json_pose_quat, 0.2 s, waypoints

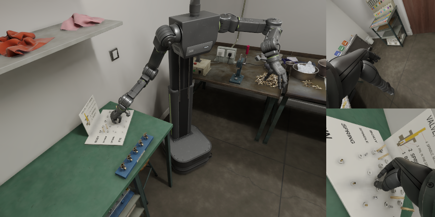R 66 -617 25, -17 3 -98, -18 -98 0, 5, tips 12 27 104, 13 52 105, 5 37 62, -8 34 55, -18 33 50. L 524 221 316, 0 0 -100, -100 0 0, 81, tips 13 10 103, 18 -89 104, 3 -90 105, -11 -90 102, -24 -88 86. Base. Camera 1047 -675 880, -71 30 -64, 44 90 -6
{"right": {"position": [0.066, -0.617, 0.025], "rotation": [0.009, -0.992, 0.088, 0.088], "gripper": 0.005, "thumb": [0.012, 0.027, 0.104], "index": [0.013, 0.052, 0.105], "middle": [0.005, 0.037, 0.062], "ring": [-0.008, 0.034, 0.055], "little": [-0.018, 0.033, 0.050]}, "left": {"position": [0.524, 0.221, 0.316], "rotation": [0.001, 0.707, -0.707, -0.001], "gripper": 0.081, "thumb": [0.013, 0.010, 0.103], "index": [0.018, -0.089, 0.104], "middle": [0.003, -0.090, 0.105], "ring": [-0.011, -0.090, 0.102], "little": [-0.024, -0.088, 0.086]}, "base": [0.000, 0.000, 0.000]}

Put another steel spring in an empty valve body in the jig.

{"right": {"gripper": 0.001, "thumb": [0.012, 0.030, 0.104], "index": [0.013, 0.049, 0.105], "little": [-0.017, 0.033, 0.050]}}
